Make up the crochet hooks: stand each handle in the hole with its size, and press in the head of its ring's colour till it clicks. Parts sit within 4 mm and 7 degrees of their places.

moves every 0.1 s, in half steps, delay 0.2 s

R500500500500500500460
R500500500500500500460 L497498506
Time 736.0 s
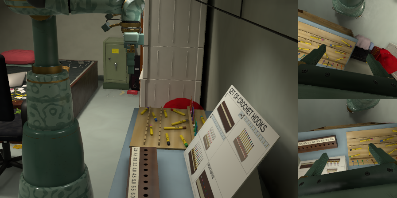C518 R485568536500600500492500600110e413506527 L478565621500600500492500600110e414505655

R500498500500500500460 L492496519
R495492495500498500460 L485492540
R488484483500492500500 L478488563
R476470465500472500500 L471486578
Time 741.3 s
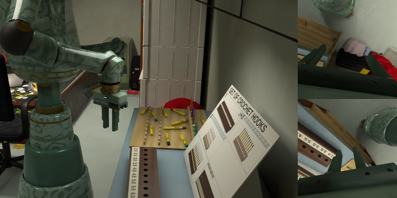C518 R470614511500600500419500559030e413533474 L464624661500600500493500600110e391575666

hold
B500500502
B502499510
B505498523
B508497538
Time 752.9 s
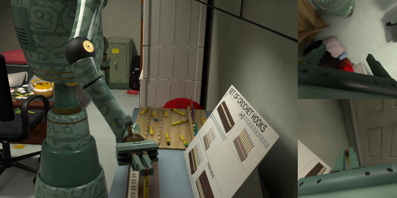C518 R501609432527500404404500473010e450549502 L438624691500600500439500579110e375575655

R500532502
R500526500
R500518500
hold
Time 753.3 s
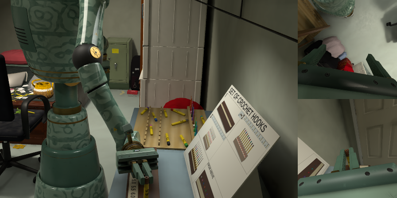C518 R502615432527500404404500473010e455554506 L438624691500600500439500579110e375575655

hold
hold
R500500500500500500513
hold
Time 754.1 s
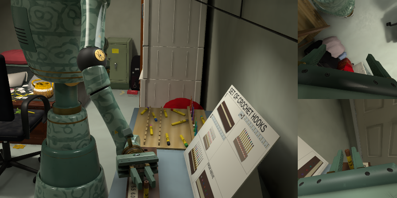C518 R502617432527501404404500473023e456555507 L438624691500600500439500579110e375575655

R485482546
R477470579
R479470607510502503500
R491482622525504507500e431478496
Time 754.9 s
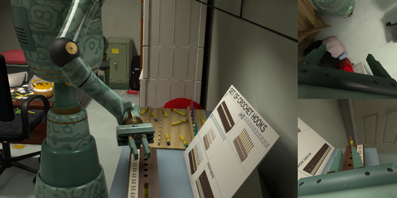C518 R500613467521530407403500478023e435548504 L438624691500600500439500579110e375575655

R534530613580510514500
R534532613582510514500
R536532612584510512500
R536530610584510510500
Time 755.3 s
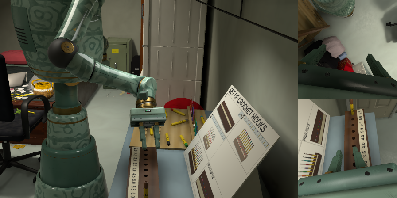C518 R506619490509577437401500485029e436550505 L438624691500600500439500579110e375575655

R534530613584510508500
R534530613583512506500
R536530614581512506500
R539530620579510504500
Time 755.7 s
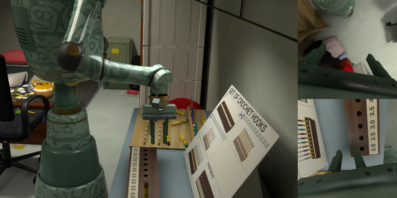C518 R513626512501599490400500493029e443553506 L438624691500600500439500579110e375575655

R536528614565508502500
R532522595542506499500e529534541
R520516568522504499500
R511510541
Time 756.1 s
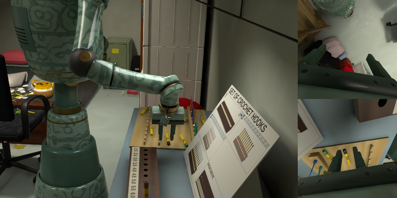C518 R520632534500594533400500498029e451559512 L438624691500600500439500579110e375575655

R506504519504502500500
R503502506
hold
hold
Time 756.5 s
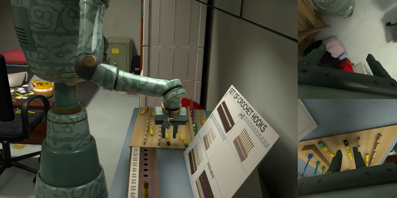C518 R522633540500593538400500500029e452561515 L438624691500600500439500579110e375575655

hold
R498514500500496500493
R498528502500494500500
R500532502
R500524502500498500500
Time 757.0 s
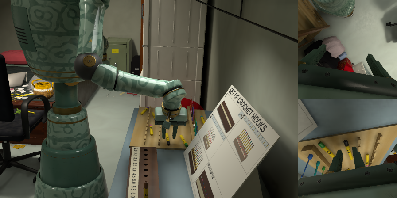C518 R521635540500593538400500498022e453561516 L438624691500600500439500579110e375575655

R498514500
hold
hold
R500500500500500500477
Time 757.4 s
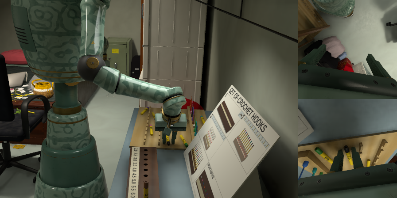C518 R522639540499592538400500497022e454562518 L438624691500600500439500579110e375575655

hold
hold
hold
hold
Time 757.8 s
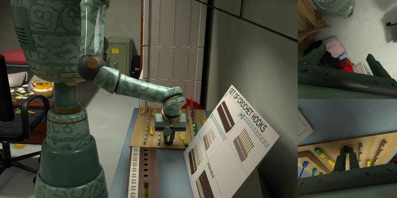C518 R521639540499593538400500497011e454562518 L438624691500600500439500579110e375575655

hold
R500492498
R499480492498500500500
R498462470496502500500
R495450444492506501500
R491448408482514500500e475466459
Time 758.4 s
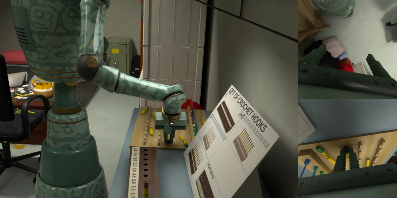C518 R521635538499593536400500497011e453560515 L438624691500600500439500579110e375575655

R489452380468524502500e471464459
R489458364456532505500e479462458
R491460360447538509500e493462461
R489462360437536514500e512466466
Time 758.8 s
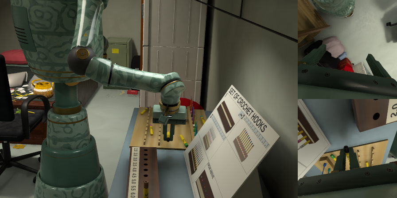C518 R519625515502599517401500513011e448553506 L438624691500600500439500579110e375575655

R489464364430532519500e533470472
R491468376427524525500e552478480
R492472388425518529500e565488490
R493474396423514532500
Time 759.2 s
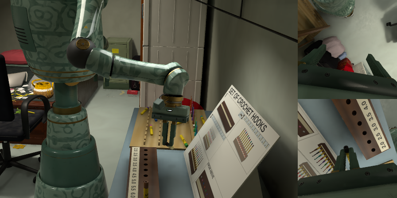C518 R517618488489595472406500535011e453547500 L438624691500600500439500579110e375574655

R494472398424514534500
R493470394425512533500
R493468390431510533500
R492470400451508526500
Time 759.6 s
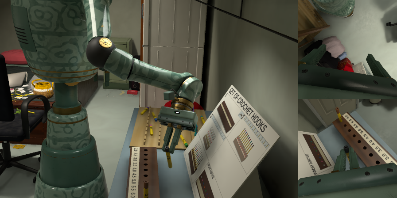C518 R516612466465563431411500545010e469547502 L438624691500600500439500579110e375575655

R494474418470504516500
R495484446485502508500
R497492472
R499496490
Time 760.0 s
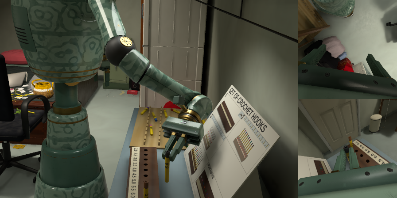C518 R515608450455539420413500549010e479546504 L438624691500600500439500579110e375575655

R500498496
hold
hold
R485500494
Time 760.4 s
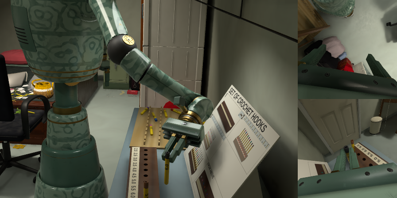C518 R514607448455538419413500549010e480545504 L438624691500600500439500579110e375575655

R466500484
R449500476
R444500473
R451504476498500500500
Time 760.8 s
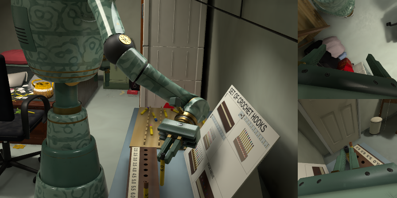C518 R508607445455538419413500549010e475544501 L438624691500600500439500579110e375575655

R464512482
R481518492
R496520497
R500524500
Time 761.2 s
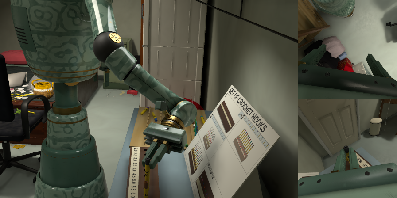C518 R501609441455537419413500549010e471543499 L438624691500600500439500579110e375575655

R500528502
R500534502
R500538500
R502530500
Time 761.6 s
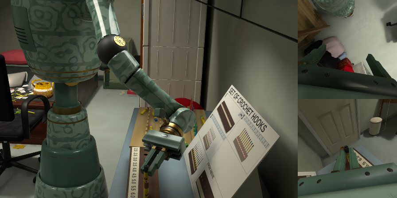C518 R501615441455537419413500549010e474546503 L438624691500600500439500579110e375575655

R502520502
hold
hold
hold
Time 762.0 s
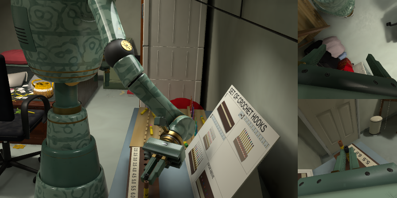C518 R501620441455537419413500549010e478549507 L438624691500600500439500579110e375575655

R500500500500500500513
hold
R498498500
hold
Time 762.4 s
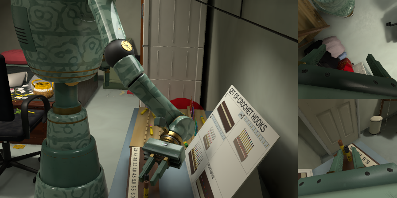C518 R501620441455537419413500549023e478549507 L438624691500600500439500579110e375575655

R503496506
R510490519
R526480545
R542468578502500500500
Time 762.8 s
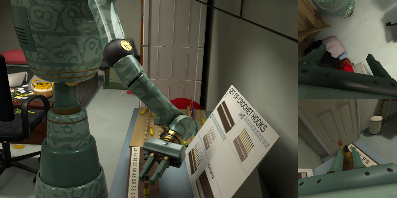C518 R502619443455538419413500549023e477549506 L438624691500600500439500579110e375575655

R553466604506502497500
R557472622511504493500
R556484632521508487500
R555490636530512482500
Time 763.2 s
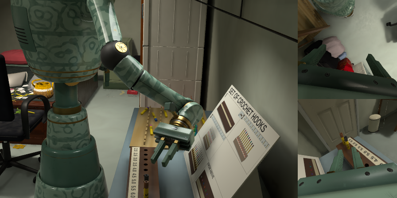C518 R512613463455542421413500549023e474552508 L438624691500600500439500579110e375575655

R551494641539516475500
R550496645548518468500e499550577
R550496647552520461506e502546582
R552496649553522457500
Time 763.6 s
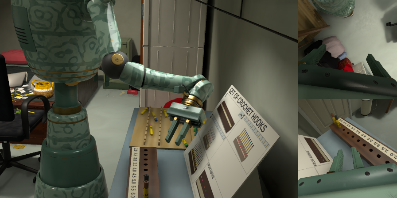C518 R522612491458569441418500558023e474562522 L438624691500600500439500579110e375575655

R553498651551528457500
R553498651545536458500
R552498643534550462500
R547496633522566467500e515512587
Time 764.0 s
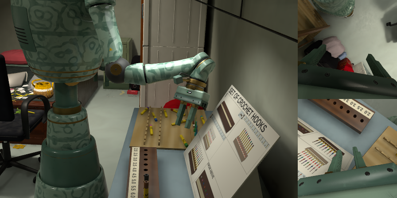C518 R533611522476594477432500573029e475570542 L438624691500600500439500579110e375575655

R543498620515578476500
R537498606508584483500
R534498595503586490500
R531498587501586492500
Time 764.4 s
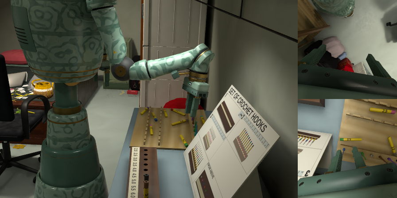C518 R542611547488599497478500598029e478571560 L438624691500600500439500579110e375575655

R529498585499586494500
R528498583499584494500e512486563
R528498583497584494500e509484559
R528498583498586496500e509480559
